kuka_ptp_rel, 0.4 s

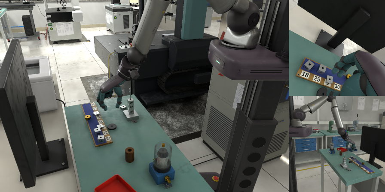R joints -20 59 -19 106 145 26 -140, 566 64 986, 0 0 -100, 98 20 0, 34, tips 15 22 124, 24 71 125, 7 71 125, -10 41 66, -22 39 60. Torso joints 919. Base. Camera 455 854 1455, -3 -88 -47, -100 3 1

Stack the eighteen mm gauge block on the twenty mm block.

PTP_REL {A1 -12.53, A2 14.83, A3 -8.80, A4 -12.38, A5 3.84, A6 -2.90, A7 18.44}
GRIP(34.3)
SET_torso({t1 1.2})
